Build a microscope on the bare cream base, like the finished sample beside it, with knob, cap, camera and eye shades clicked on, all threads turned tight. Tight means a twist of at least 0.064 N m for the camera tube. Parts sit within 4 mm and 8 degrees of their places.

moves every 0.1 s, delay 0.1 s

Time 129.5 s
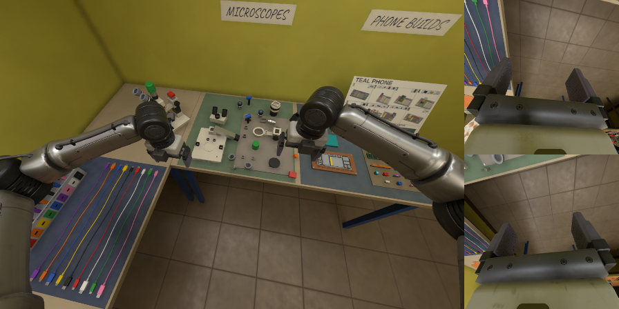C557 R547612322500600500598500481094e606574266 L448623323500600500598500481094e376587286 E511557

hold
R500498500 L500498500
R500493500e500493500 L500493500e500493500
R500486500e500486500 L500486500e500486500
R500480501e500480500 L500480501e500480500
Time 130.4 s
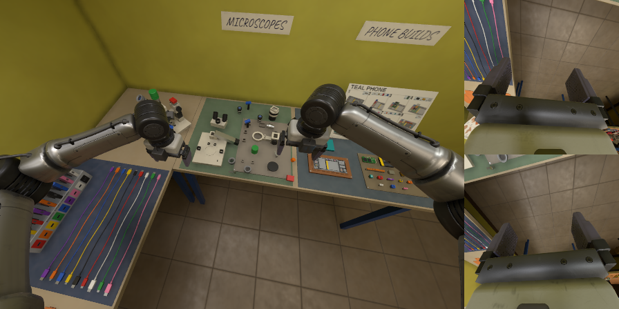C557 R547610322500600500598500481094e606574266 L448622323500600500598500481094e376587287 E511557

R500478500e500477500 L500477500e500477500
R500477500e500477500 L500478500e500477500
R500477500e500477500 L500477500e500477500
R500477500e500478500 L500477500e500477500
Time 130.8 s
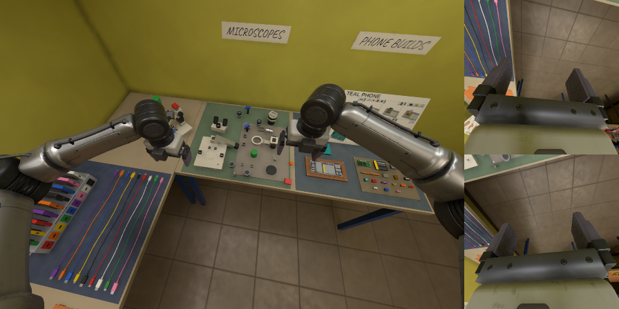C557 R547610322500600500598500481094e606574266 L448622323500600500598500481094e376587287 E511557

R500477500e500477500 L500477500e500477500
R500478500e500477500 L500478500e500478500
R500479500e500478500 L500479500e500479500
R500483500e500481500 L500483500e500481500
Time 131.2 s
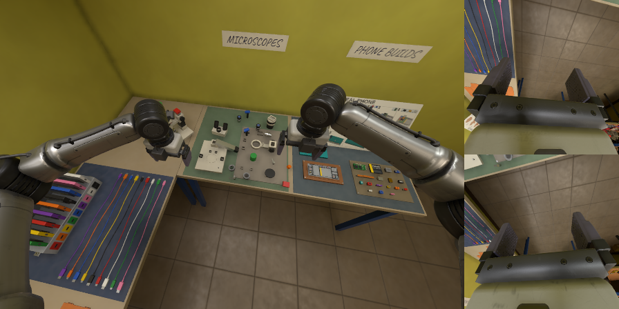C557 R547610322500600500598500481094e606574266 L448622323500600500598500481094e376587287 E511557

R500489500e500486500 L500490500e500485499
L500496500
hold
hold
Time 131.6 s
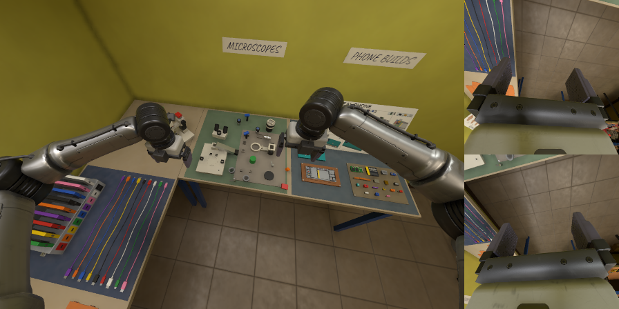C557 R547613322500600500598500481094e606575266 L448624323500600500598500481094e376588286 E511557

hold
hold
R511506486500496500500 L493500494
R523513471501490500500 L487502488
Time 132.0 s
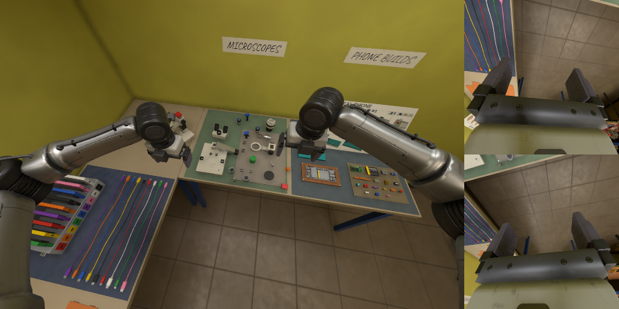C557 R548613320500600500599500483094e608575264 L447624323500600500598500481094e375588285 E511557

R533520458501485500500 L484504484
R538524452500481500500 L483505483
R541526450500477500500 L480505482
R540527449501474500500 L477507478
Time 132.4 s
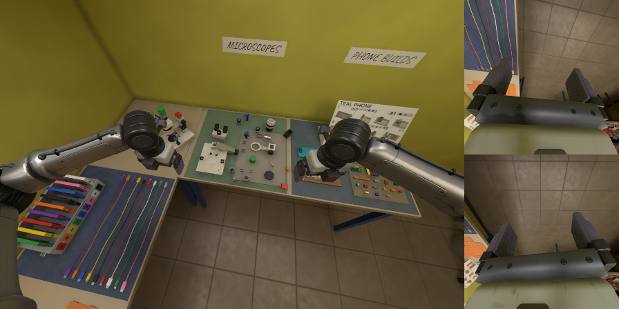C557 R564623301500600502599500510094e625580246 L440626316500600500598500481094e367587278 E511557

R540527448500473500500 L475507477
R541527448500472500500 L475508477
R541526448501472500500 L475507477
R541526448501471500500 L476507477
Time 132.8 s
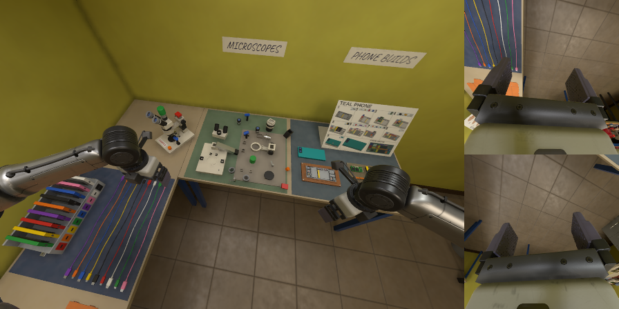C557 R581634279499600503587500549094e638582218 L429629306500600500598500481094e357585267 E511557

R540526449500472501500 L477507479
R540527449500472501500 L479507481
R540526449500473500500 L481506482
R540526449500476500500 L482505483
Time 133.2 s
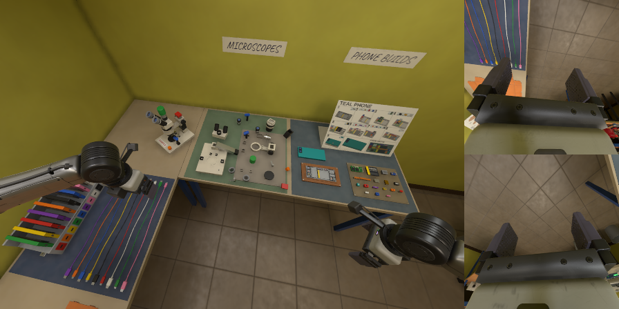C557 R598646257497600503560500580094e643577190 L420632297500600500598500481094e350581255 E511557

R537524453500479501500 L484504486
R533521458500483501500e494484457 L487504488
R526516468500488500500e494490468 L489503490
R519512477500492500500 L490502492e495493488
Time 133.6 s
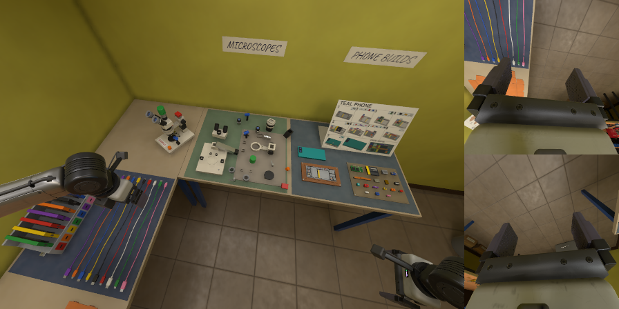C557 R612654239495600502538500592094e640569171 L414633292500600500598500481094e346577247 E511557

R510506488500496500500 L494501495
R503502496
hold
hold
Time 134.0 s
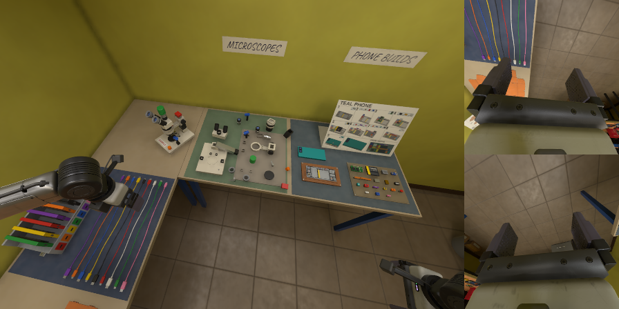C557 R614656235495600502535500594094e640568168 L413634290500600500598500481094e345576245 E511557

hold
B504500504
B512500511
B521500520
B530500528
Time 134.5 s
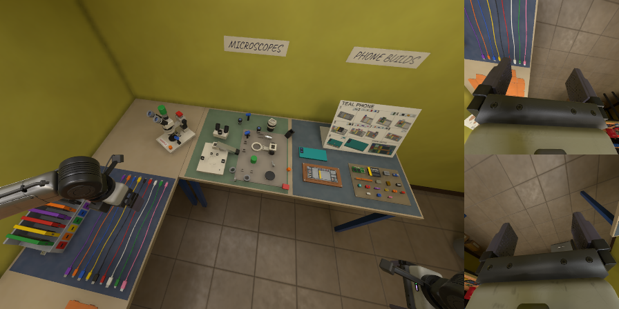C557 R614656235495600502535500594094e640568171 L413634290500600500598500481094e345576246 E511557

B539500535
B546498542
B553496548
B559494553
